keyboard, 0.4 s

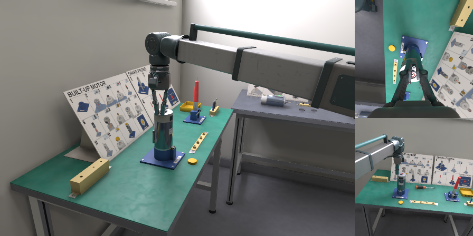R -55 289 843, 0 100 0, -99 0 11, 8. Base. Camera 500, 1 35 94, 100 -2 0

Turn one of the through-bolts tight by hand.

> a6 w5 e47 z15
